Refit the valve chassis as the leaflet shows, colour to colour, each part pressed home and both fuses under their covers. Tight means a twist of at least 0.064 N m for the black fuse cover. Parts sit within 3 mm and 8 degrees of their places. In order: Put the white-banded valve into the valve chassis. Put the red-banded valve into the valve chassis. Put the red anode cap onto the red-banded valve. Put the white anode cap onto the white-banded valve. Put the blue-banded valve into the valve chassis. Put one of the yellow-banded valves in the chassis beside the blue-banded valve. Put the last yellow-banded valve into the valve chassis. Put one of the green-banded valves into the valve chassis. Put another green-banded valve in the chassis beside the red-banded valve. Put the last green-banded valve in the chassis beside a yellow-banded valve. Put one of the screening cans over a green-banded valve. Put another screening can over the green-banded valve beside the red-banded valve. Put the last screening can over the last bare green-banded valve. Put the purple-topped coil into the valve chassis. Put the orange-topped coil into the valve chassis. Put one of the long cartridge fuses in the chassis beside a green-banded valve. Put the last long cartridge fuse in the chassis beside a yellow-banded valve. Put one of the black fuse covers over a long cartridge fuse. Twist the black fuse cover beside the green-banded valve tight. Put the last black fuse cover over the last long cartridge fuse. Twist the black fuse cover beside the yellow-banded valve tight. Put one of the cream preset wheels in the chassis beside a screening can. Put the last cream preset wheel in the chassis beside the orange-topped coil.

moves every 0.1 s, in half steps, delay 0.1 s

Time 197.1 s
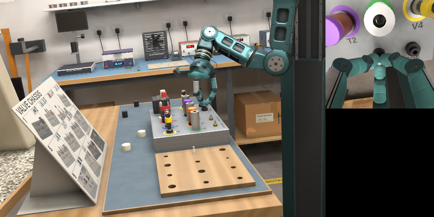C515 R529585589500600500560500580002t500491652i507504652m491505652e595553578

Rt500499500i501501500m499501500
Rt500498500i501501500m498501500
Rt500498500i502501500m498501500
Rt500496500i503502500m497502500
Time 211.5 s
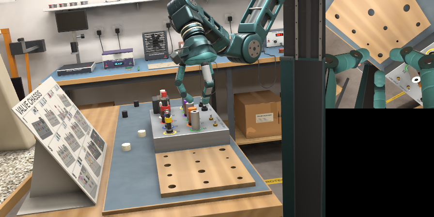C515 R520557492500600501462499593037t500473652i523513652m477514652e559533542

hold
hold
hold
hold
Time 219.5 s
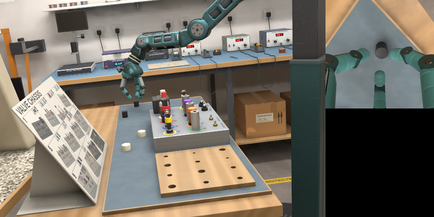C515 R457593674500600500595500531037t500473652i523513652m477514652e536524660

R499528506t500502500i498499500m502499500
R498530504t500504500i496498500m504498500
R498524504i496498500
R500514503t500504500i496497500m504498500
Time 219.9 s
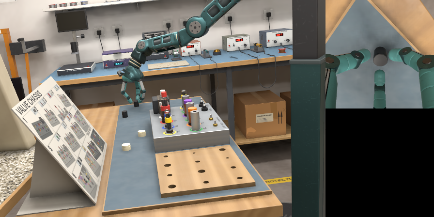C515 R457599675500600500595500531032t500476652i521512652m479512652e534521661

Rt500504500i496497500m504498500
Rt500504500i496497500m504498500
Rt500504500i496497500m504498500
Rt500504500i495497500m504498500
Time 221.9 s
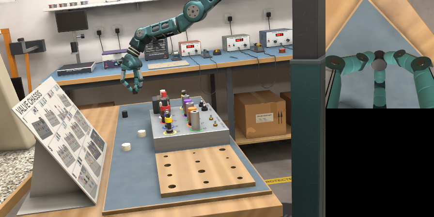C515 R457584675500600500595500532017t500483651i514508652m485509652e533505661

R502436480500478500500
R508426462500472500500
R512434439500468500500
R513454417499464498500
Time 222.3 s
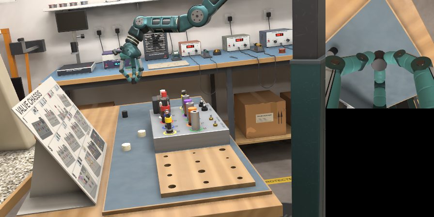C515 R458570669499600500588501548017t500483651i514508652m485509652e537510659

R512476406499464498500
R509492403499464498500
R512500406499464498500
R514500412500464500500
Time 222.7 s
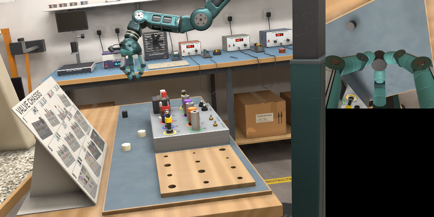C515 R460566652500600500574500568017t500483651i514508652m485509652e538514651

R516500415500464500500
R519500418499464498500
R524500422499464498500
R530500422500466500500
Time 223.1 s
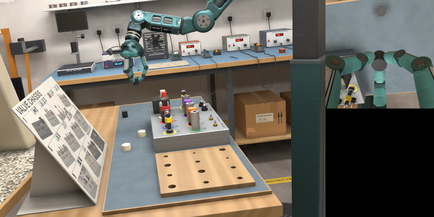C515 R464566630500600500549500587017t500483651i514508652m485509652e539515644

R538500426500466500500
R544500431499464498500
R553500435499464498500
R559498437500464500500
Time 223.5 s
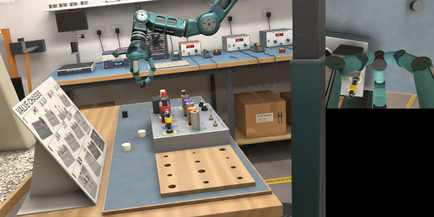C515 R473566614500600500524500597017t500483651i514508652m485509652e542518637

R569500442499466498500
R575500447499466498500
R582500452499464498500
R586500457499464498500
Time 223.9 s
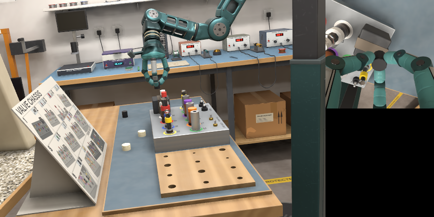C515 R489565602499600500498500600017t500483651i514508652m485509652e550524632

R591502463502466499500
R597502468502468499500
R601502470499474498500i486492492m515490491
R600502474499482498500
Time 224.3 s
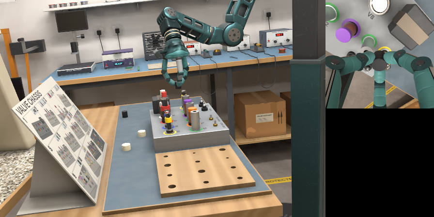C515 R509566594499600500472499596017t500483651i514508652m485509652e562530629

R585510481500480497500
R568518486500476497500
R547530488499470498500
R528540493499468498500
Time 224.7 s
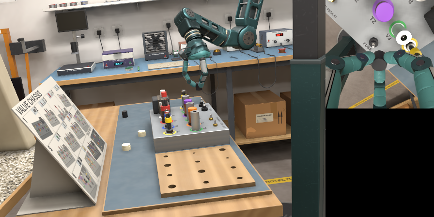C515 R527568590499600500456500590017t500483651i514508652m485509652e575535630

R513544497502476499500
R504538499500486500500
R502522499
R501508502
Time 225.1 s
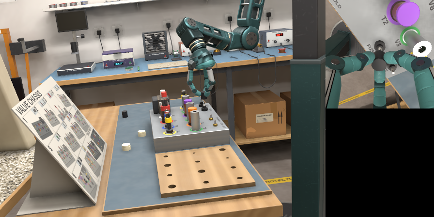C515 R529576589499600500443500582017t500483651i514508652m485509652e578536631

R500500500500500500500
hold
R500500500
Rm515490491
R498506501m515490491
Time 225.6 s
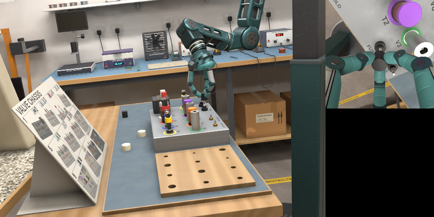C515 R530578589500600500443500582017t500483651i514508652m485509651e578536631

R497514500m515490491
R497520500m515490491
R499524498m515490491
R500522500m515490491
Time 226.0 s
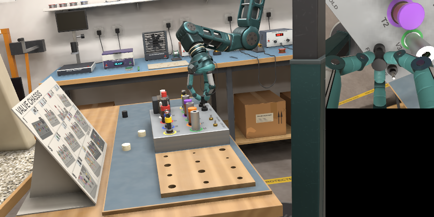C515 R529581589500600500443500582017t500483651i514508652m485509651e578536631

R500516500i486493493m515490491
R500510500m515490491
Rm515490491
Ri486493492m515490491
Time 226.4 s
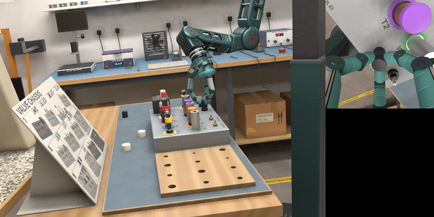C515 R529584589500600500443500582017t500483651i514508652m485509651e578536631

Ri486493492m515490491
Ri486493492m515490491
Rt500510496i486493493m514490492
R500502500t500509496i487493494m513490492
R500504500500520500500i487494494m513491492
R500504500502556499500i488494494m513491493
R500502500502582499500i488494494m513491493
R500502500500590500500i488494494m513491493
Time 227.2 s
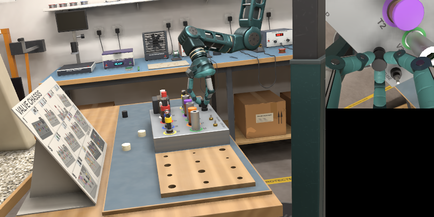C515 R529584589500600500459500591017t500483651i514508652m485509651e581536632

R500504500498590501500i488494494m513491493
R502504499498590501500t500508496i488494494m513491493
R502502499500592500500t500504498i494497497m507495496
R502502499500592500500t500500501i499500500m500500501
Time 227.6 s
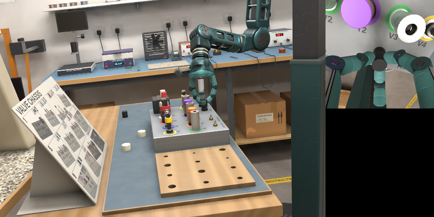C515 R529584589500600500525500597017t500483651i514508652m484509652e591538636

R502502499501570507500t500499500i501500500m499500500
R504502499503534516500t500499500i501501500m499501500
R504502499505486516500t500498499i502501499m498501499
R503502500506436508500t500497500
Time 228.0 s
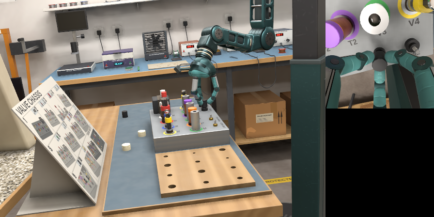C515 R529584589496600501568502573021t500481652i516509652m483510652e597538639

R501500502507406499500
R500500500507398497500t500499500i501500500
R496500498509396498500
R497500500509396498500t500501500
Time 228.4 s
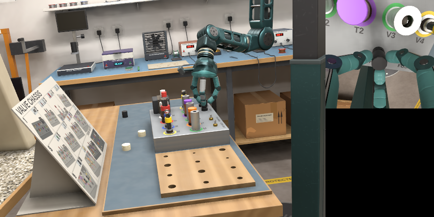C515 R530584589492600503514499599025t500478652i517510651m481511651e593538638

R499498498507398497500t500503501i502501501m502499501
R499498498509398495500
R498498501506444498500t500503501m503498501
R498500501497526500500t500505500m504498500
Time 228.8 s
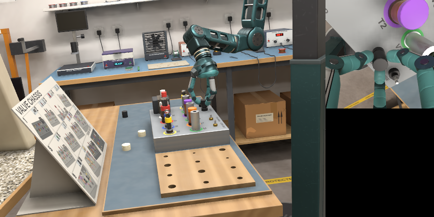C515 R530584589491600502440493580024t500481652i519511652m482510652e582537632

R501500502493584501500t500503500m505497500
R501498502491602502500t500503499i497498499m503498499
R501500502493604503500t500507496i492495496m508495495
R500500500493604503500t500511494i487492493m513493492
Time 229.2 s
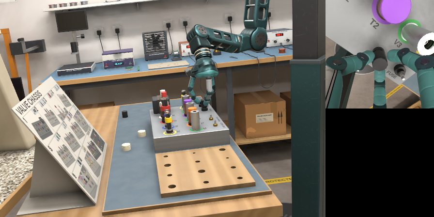C515 R530584589492600502480496598022t500482653i519511652m484509653e588538635

R497500500491604505500t500506497i495497498m506497497
R498498501491604505500t500500501i503502502m499501502
R499498498495556504500t500498501i504503502m498501502
R500500500501472502500t500498500i505503501m498501501
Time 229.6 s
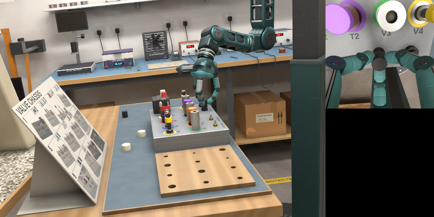C515 R530584589493600503556502583020t500481653i516509651m485509653e597538640

R498502501506416498500t500497500i504502500m498501500
R498502501507398497500t500497500i504502500m497502500
R499500498509396498500t500496500m496502500
R499498498509396498500i501500500m497502499
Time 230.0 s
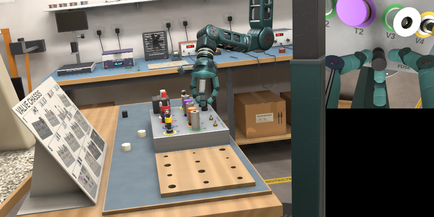C515 R530585589492600502514499599028t500478654i521512652m482510654e593538638

R500498500509396495500t500508499i496498500m507496499
R500500500509396495500t500508499m506496499
R500500500506444498500t500507499i496498500
R500500500499528498500t500501499i496498500
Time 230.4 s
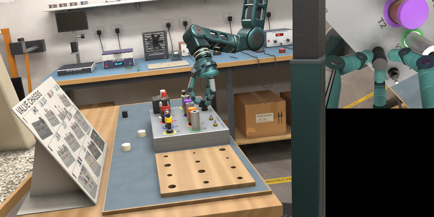C515 R530584589491600502448494585026t500480653i520512652m483510653e582537632

R498500501493584501500i496498500m502499499
R500498503491600502500i496498500
R501500502493604503500i495497500
R502500499493604503500t500503499i497498499m504498499
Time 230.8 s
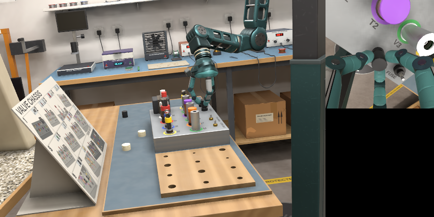C515 R529584589492600502471495595021t500481653i516509653m484509653e588538635

R502500499491604505500t500502499i499500499m502499499
R500500500491602505500t500501500i501501500m499500500
R499500498494556502500t500499500i502501500
R499500498501474502500t500498500i502501500m498501500
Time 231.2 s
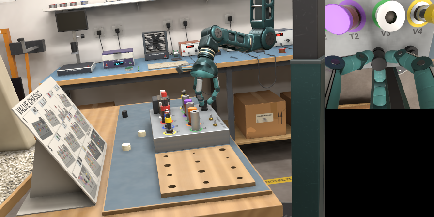C515 R530584589492600503555502583021t500480653i516509653m484509653e597538640

R500502500507416499500t500497500i503502500m498501500
R500502500509398498500t500496500i503502500m497502500
R499500498507396497500i503502500m496502500
R500498500509394495500t500499500
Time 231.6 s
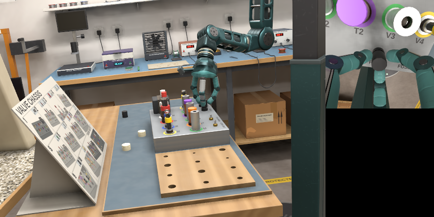C515 R530584589491600503515499599027t500477653i519511653m482511653e593538638

R500498500509396495500t500506499i495497499m506497499
R500500500507396497500m506497499
R500500500506444498500t500506500i495497500
R500500500499528498500t500499500i496498500
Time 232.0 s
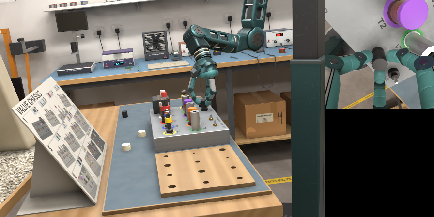C515 R529584589491600502440493579022t500480652i517510652m483510653e582537632

R500500500493584501500t500503499i496498498m506497498
R501498502491602502500t500508496i491495495m511494495
R501500502491604502500t500512495i488493493m515491492
R501500502493604503500i488493493m514492492
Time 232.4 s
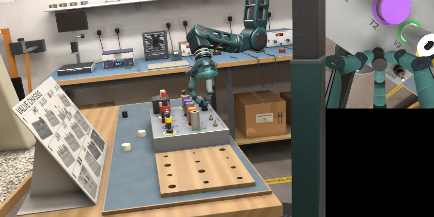C515 R529584589492600502470495595020t500481653i515509653m484509653e588538635

R501498502493604503500t500505498i494497497m507496497
R503498500491604505500t500499500i501500500m499500500
R502498499494558505500t500498500i501501500m499501500
R500498500501474502500t500498500i502501500m498501500
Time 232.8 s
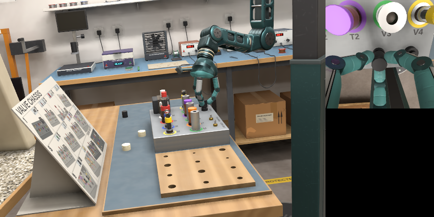C515 R530585589493600503555501584019t500481653i515509652m485509652e597538639

R501500502507416499500t500498500i502501500m498501500
R499500498509398498500t500497500i502501500m497502500
R496500498509396498500i503501500
R497500500507396497500t500499500i502501500m497502500
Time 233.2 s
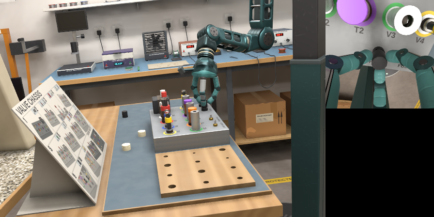C515 R530584589492600503514499599025t500478653i518510652m482510653e593538638

R498500501507396497500t500506500i496498500m504497500
R498500501509398498500t500506500
R500498500506444498500t500506500
R500498500499526498500t500501500i499500500m505497500
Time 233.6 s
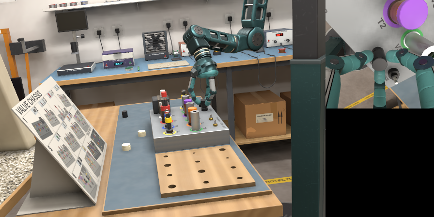C515 R529584589491600502440493580022t500481653i516509653m483510653e582537632

R501500502494584499500t500504498i496498498m504498498
R501500502491602502500t500508496i491495495m509495495
R503500500493604503500t500512494i486492492m514492491
R502500499493604503500
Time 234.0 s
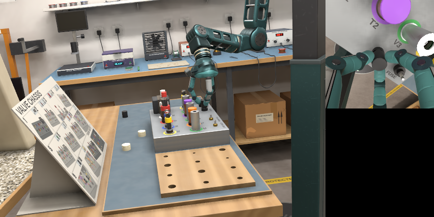C515 R529584589492600503470495595020t500481653i516509653m485509653e588538635

R500498500491604505500t500506498i493496497m506496497
R500498500491604505500t500500501i501500501m499500501
R499498498492578506500t500499500i502501501m498501501
R499498498495538504500t500498499i502501500m498501500
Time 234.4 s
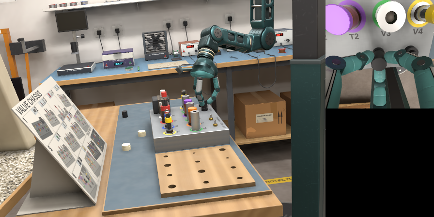C515 R530585589493600503555502583019t500481653i515509652m485509652e597538640

Rt500497499i502501499m498501499
Rt500497500i503502500m498501500
Rt500497500i503502500m497502500
R503500500503476500500
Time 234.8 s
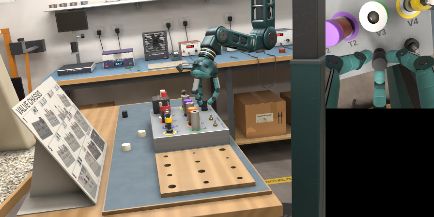C515 R529584589492600502568504573024t500479652i517510652m482510652e598538640

R503500500506436498500
R500500500507408497500
R498500501509398498500
R497500500509396498500
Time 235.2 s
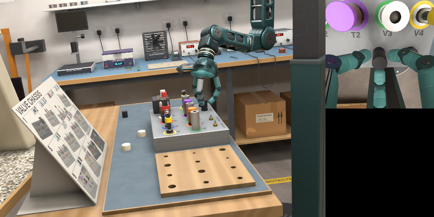C515 R530584589492600503542501591030t500476652i520511652m480512653e595538639

R497500500507396497500
R497500500507396497500t500505500i496498500m505497500
R500500500510396497500
R500500500506444498500t500505500i496498500
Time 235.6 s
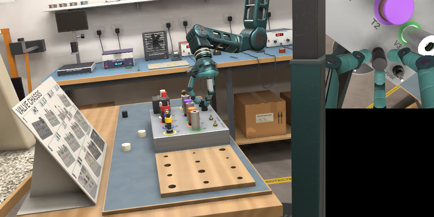C515 R529584589491600502457495590028t500477652i519511652m480511653e585537634

R500500500499526498500t500505500i496498500m505497500
R501500502493584501500t500503500i496498500m501499499
R501500502491602502500t500501500i499499500m502499499
R501500502491604502500t500505497i494496496m508496496
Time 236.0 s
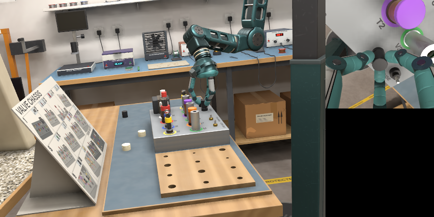C515 R529584589492600502461495592020t500482653i516509653m483510654e585537634

R500500500493604503500t500510495i489493493m513493494
R500500500493604503500t500505498i494497497m506497497
R501498502491602505500t500499501i501500501m499501501
R500498500494556505500t500498501i502501501m498501501
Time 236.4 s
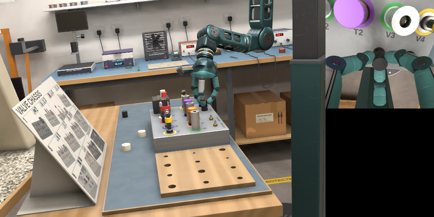C515 R530585589493600503538500592018t500482653i515509652m485509652e595538639

R500500500501472502500t500498500m497502500
R500502503509416498500t500497500i502501500m497502500
R498500501509398498500t500497500i503502500m497502500
R497500497507396497500t500496500i504502500m497502500
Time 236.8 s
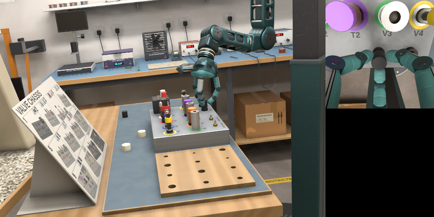C515 R530584589492600503533500594024t500479654i517510653m482510653e595538639

R499500498507398497500t500498499m499501499
R500498500509396498500t500508499i494497499m506497499
R500498500510396497500t500507499i494497499m505497499
R500500500505444496500t500506499i494497499m504497500
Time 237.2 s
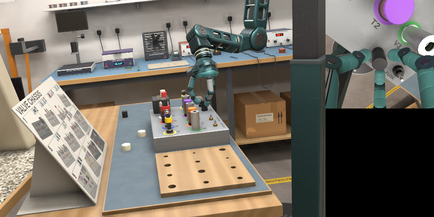C515 R529584589491600502466495594030t500476653i520512653m480512653e585537634

R500500500499528498500t500500499i499500499m504498500
R501500502494584499500t500504498i496498498m504498498
R501500502491602502500t500508497i491495496m509495495
R501500502491604505500t500512495i486492493m513492492
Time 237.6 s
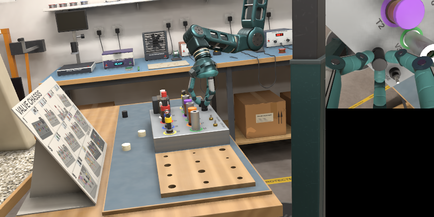C515 R529584589492600503453494588021t500481653i516509653m484509653e585537634

R501500502493604503500t500512495
R503500500491604502500t500506498i493496497m506496497
R503498500491604505500t500499500i501500500m500500501
R502498499494556505500i502501500m499501500
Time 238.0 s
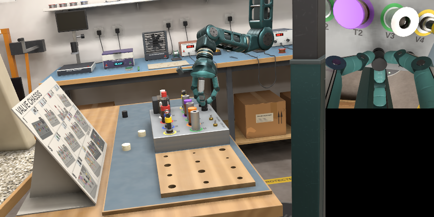C515 R529585589493600503537500593018t500482652i515508652m485509652e595538639

R500500500501474502500t500498500i502501500m498501500
R500500500507418499500t500498500i502501500m498501500
R500500500509398498500t500497499i502501500m497502500
R497500500509396498500i502501500
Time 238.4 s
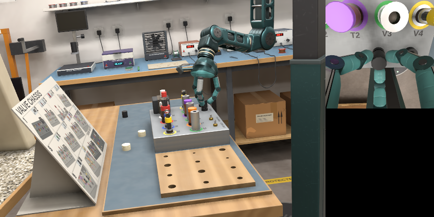C515 R530584589492600503533500594023t500479653i517510652m483510652e595538639

R497500500509396498500i502501500m498501500
R500500500509396495500t500504500i496497500m504498500
R500498500509396495500m504498500
R497498500506444498500m504498500
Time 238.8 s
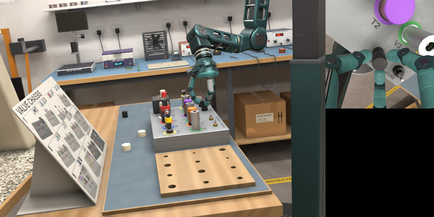C515 R530584589491600502466495594028t500477652i519511652m481511652e585537633

R499500498499526498500t500504500i500500499m504498500
R501500502493584501500t500501499i497498498m503498498
R501500502491602502500t500505497i492495496m509495495
R501500502493604503500t500509495i486492493m513492492
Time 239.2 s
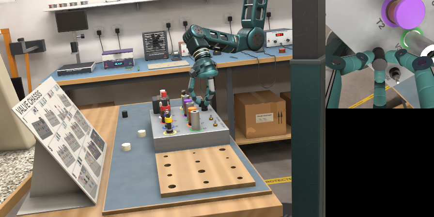C515 R529584589492600502461495592021t500481653i516509652m484509653e585537634

R500500500493604503500t500511495i486492493m513492493
R500498500491604505500t500505498i494496497m506496497
R502498499491602505500t500499500i501501500m499500500
R499498498i502501500m499501500
